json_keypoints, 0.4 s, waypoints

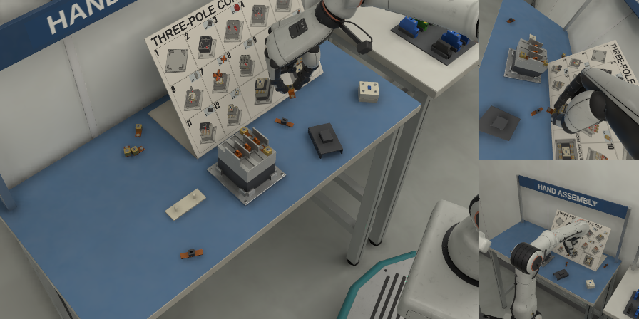R 576 -105 119, 2 -14 -99, 80 60 -7, 0, tips 19 51 176, 23 83 178, 9 63 94, -14 59 84, -31 58 76. Base. Camera 230 835 1115, 28 -55 -79, -89 -45 0
{"arm": {"points": [572.6, -88.3, 237.9, 567.5, -111.5, 119.8, 583.6, -99.4, 118.5], "thumb": [19.3, 51.3, 176.4], "index": [23.4, 82.9, 177.9], "middle": [9.0, 62.7, 94.2], "ring": [-13.7, 59.2, 83.6], "little": [-30.9, 57.6, 75.7]}, "base": [0.0, 0.0, 0.000]}

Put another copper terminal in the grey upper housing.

{"arm": {"points": [598.7, 48.6, 281.9, 608.1, 17.2, 166.0, 619.1, 33.8, 164.1], "thumb": [20.9, 55.2, 175.5], "index": [23.9, 79.2, 176.8], "middle": [9.0, 62.7, 94.0], "ring": [-13.9, 58.6, 84.2], "little": [-30.5, 57.7, 75.5]}, "base": [0.0, -0.1, 0.000]}
